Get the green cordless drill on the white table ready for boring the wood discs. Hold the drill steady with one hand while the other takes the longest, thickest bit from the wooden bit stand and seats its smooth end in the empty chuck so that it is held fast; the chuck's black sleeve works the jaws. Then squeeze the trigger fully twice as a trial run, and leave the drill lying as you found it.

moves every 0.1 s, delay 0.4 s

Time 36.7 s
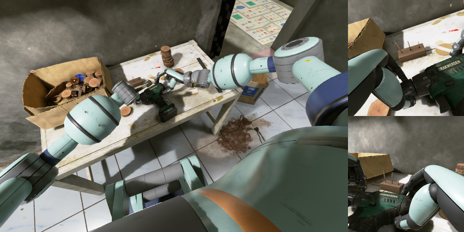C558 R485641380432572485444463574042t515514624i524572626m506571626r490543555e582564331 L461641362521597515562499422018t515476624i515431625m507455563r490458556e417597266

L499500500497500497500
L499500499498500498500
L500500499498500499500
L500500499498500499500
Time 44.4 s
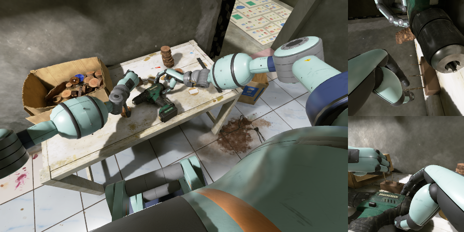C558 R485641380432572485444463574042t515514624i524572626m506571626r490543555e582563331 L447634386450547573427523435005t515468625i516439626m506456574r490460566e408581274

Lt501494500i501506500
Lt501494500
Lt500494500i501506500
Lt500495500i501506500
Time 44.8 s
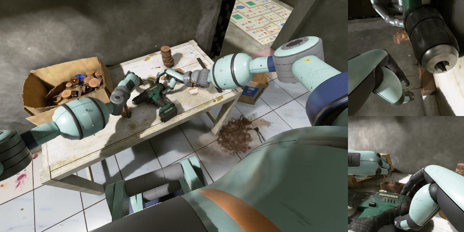C558 R485641380432572485444463574042t515514624i524572626m506571626r490543555e582563331 L446636386450547573427523435005t515468625i516439626m506456574r490460566e408582274

Lt500498499i500503499
Lt501493497i501508497m500500499r500500499
Lt502488495i502510495m500500497r500500497
Lt502484494i502510495
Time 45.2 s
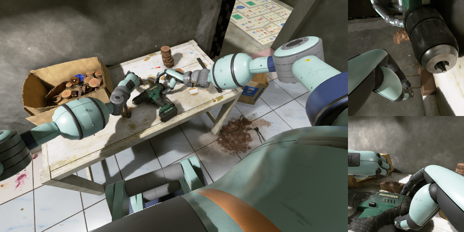C558 R485641380432572485444463574042t515514624i524572626m506571626r490543555e582563331 L447636386450547573427523435000t515462625i516445626m506457574r490460566e408582274

Lt502483494i502511495m500500497r500500497
Rt502527494 Lt501488496i501510496m500500497r500500497
L501498499499500501500t501495499i500505499m500500497
L501497500497500501500m500500497r500500497
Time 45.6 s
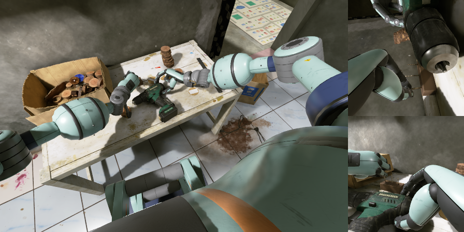C558 R485641380432572485444463574042t515514624i524572626m506571626r490543555e582563331 L446636386450547573427523435000t515462625i517449626m506456573r490460565e408582274

L501494502495500501500m500500497r500499498
L501491502492500501500
L501489502492499501500
L501486501494499501500t501493498i501507498m500499499r500499499
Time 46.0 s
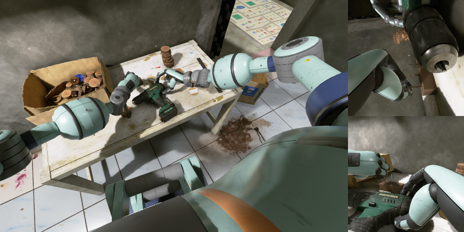C558 R485641380432572485444463574042t515514624i524572626m506571626r490543555e582563331 L446636386450547572427522435000t515459624i516447626m506456569r490460561e408582275

L501484500e501484510
L500483499
L500483499
L500487499i501506498
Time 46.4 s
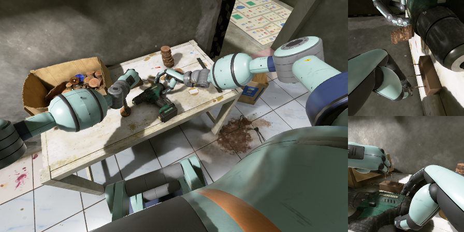C558 R485641380432572485444463574042t515514624i524572626m506571626r490543555e582563331 L447633387449553567427514433000t515460624i516447626m506456566r490459559e407575278

L500492499
hold
hold
hold
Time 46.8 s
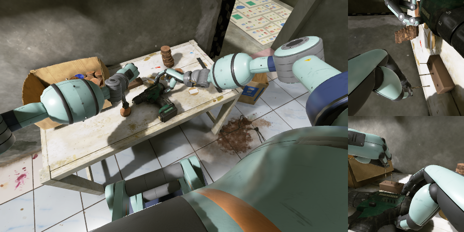C558 R485641380432572485444463574042t515514624i524572626m506571626r490543555e582563331 L447627387448555566427512432000t515460625i516448626m506455565r490458558e405569280

L500498496499497497500
L500498493499493492500
L500497488499487486500
L500497484499483482500
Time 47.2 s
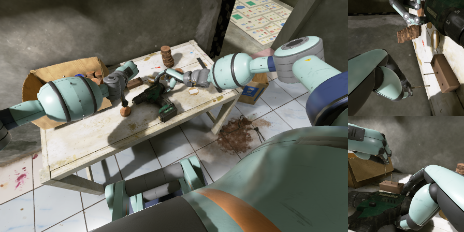C558 R485641380432572485444463574042t515514624i524572626m506571626r490543555e582563331 L447625387448555566427512432000t515460625i516447626m506455565r490458558e404568281

L500497481498480479500
L499496480498478477500e503513494
L498497480498478476500e503513494
L497498480498478476500e504515493
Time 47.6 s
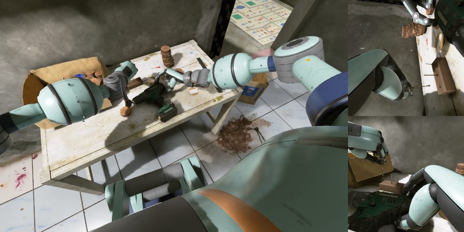C558 R485641380432572485444463574042t515514624i524572626m506571626r490543555e582563331 L447624384449564557441522423000t515460625i516447626m506455565r490458558e404570279

L497501480498478477500t502492498e505516492
L498501480498477477500t502493498e505516492
L498502479498478477500e505516491
L497503479498478477500r500500501e504515490
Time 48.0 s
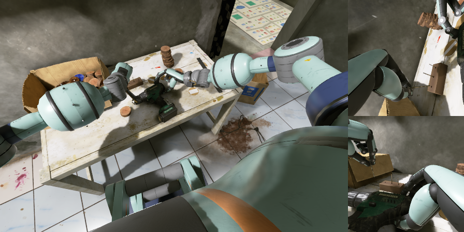C558 R485641380432572485444463574042t515514624i524572626m506571626r490543555e582563331 L446624375460583539479533408000t515460625i516447626m506455565r490458558e403576275

L496504479498478477500m500500501e504515489
L497506479498478477500e504516488
L497507479498478477500e504517487
L497509479498478477500e504517485
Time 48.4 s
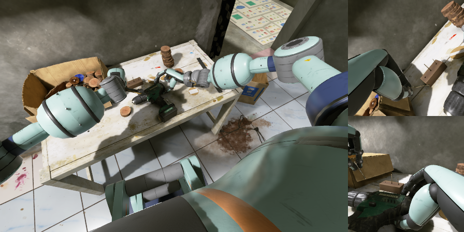C558 R485641380432572485444463574042t515514624i524572626m506571626r490543555e582563331 L446626365481595526523530408000t515460625i516447626m506455565r490458558e403583270

L497510478498478477500e504517483
L497510479499478477500e504516482
L497512482499481480500
L498514485498486485500
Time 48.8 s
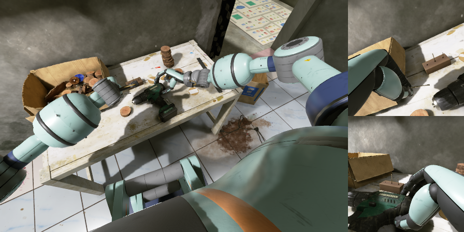C558 R485641380432572485444463574042t515514624i524572626m506571626r490543555e582563331 L446628357505598521557515419000t515460625i516447626m506455566r490458559e403590263

L500516491499491491500
L501515496500496496500
L501512498
L501508499500500500500
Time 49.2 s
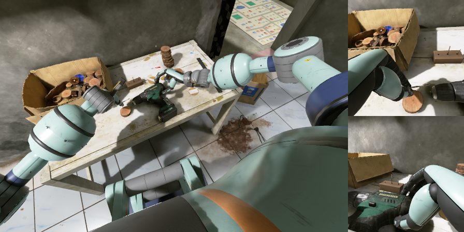C558 R485641380432572485444463574042t515514624i524572626m506571626r490543555e582564331 L445633349530592525581489442000t515460625i516447626m506455566r490458559e404598253

hold
hold
hold
L501500500
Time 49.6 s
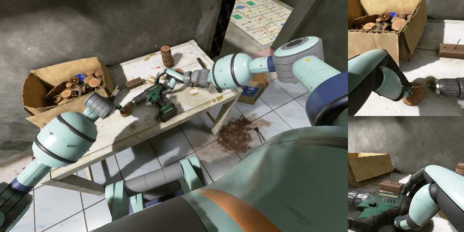C558 R485641380432572485444463574042t515514624i524572626m506571626r490543555e582564331 L445640347536589527584481449000t515460625i516447626m506455566r490458559e406601249

L502500501500501500500
L502500501500502500500
L502500500
hold
hold
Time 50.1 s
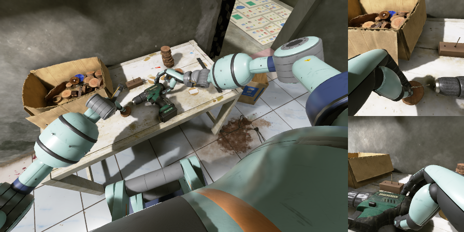C558 R485641380432572485444463574042t515514624i524572626m506571626r490543555e582564331 L446641347536589527584481449000t515460625i516447626m506455566r490458559e406601249

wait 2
L501499499
L502499500
L502499501
L502499501
hold
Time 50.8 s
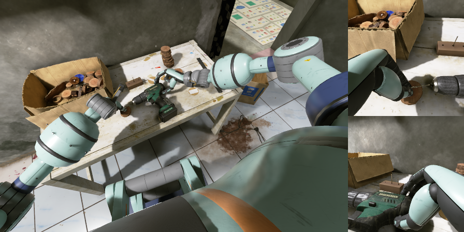C558 R485641380432572485444463574042t515514624i524572626m506571626r490543555e582564331 L447641347537589526583481448000t515460625i516447626m506455566r490458559e407601250

hold
hold
L500500499
hold
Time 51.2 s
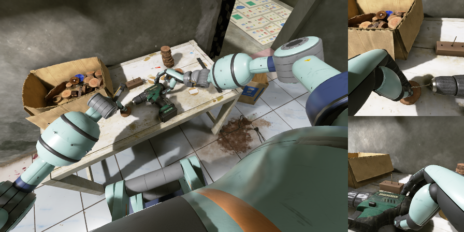C558 R485641380432572485444463574042t515514624i524572626m506571626r490543555e582564331 L447641348537589526583481448000t515460625i516447626m506455566r490458559e407602250

L501500499
hold
hold
L501499500
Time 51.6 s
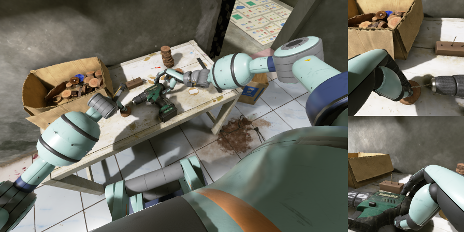C558 R485641380432572485444463574042t515514624i524572626m506571626r490543555e582564331 L447641348537589526583481448000t515460625i516447626m506455566r490458559e407602250

hold
hold
L500499498t501492497i501509497m500500499r500500499
L499499497t502490497i502510496m500500498r500500498
Lt501492497i501509497r500499498
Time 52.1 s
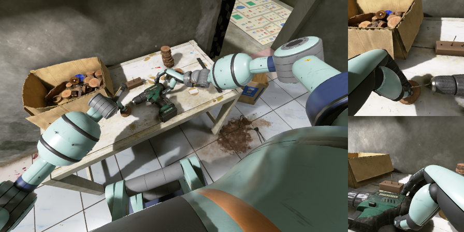C558 R485641380432572485444463574042t515514624i524572626m506571626r490543555e582564331 L447642348537589526583481448000t515460625i516447626m506455566r490458559e407602250

Lt501494498i501506498r500500499
Lr500500501
Lm500500501
hold
